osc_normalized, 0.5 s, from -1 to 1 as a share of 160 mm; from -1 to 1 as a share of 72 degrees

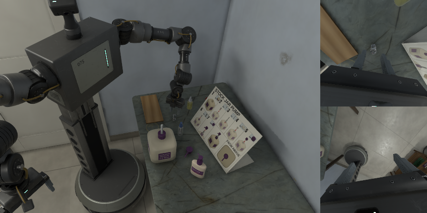R 364 -518 465, 0 0 -100, 0 -100 0, 110. L 344 382 83, 0 0 -100, 100 8 0, 42. Base. Camera 853 -550 1189, -39 59 -71, 83 56 0

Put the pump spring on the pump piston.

[0.000, 0.000, 0.000, 0.000, 0.000, 0.000, -1.00, 0.004, -0.003, -0.133, 0.005, -0.001, 0.000, 0.24, 0.000, 0.000, 0.000]
